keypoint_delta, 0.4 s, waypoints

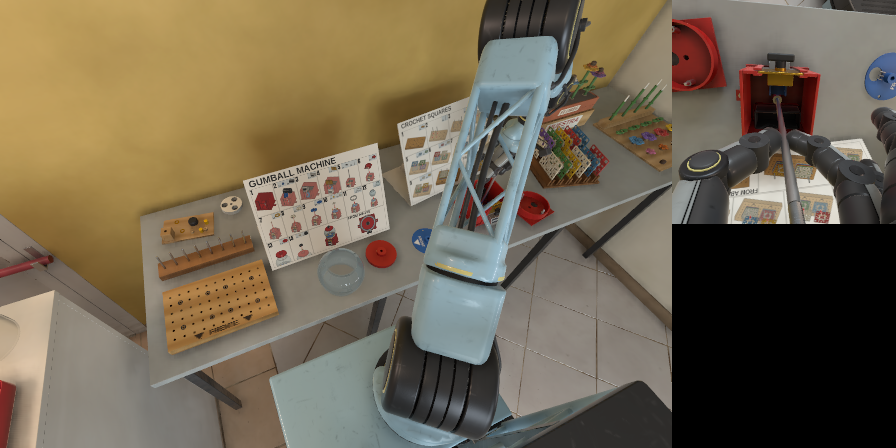R 516 725 765, -8 100 -4, -92 -9 -38, 2, tips 0 -14 175, 30 95 177, 0 11 178, -30 94 176. Base. Camera 919, 0 80 60, 100 0 0

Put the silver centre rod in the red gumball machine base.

R501501495495499499501500518t500511495i500500500m500479490r500500500 B500500500
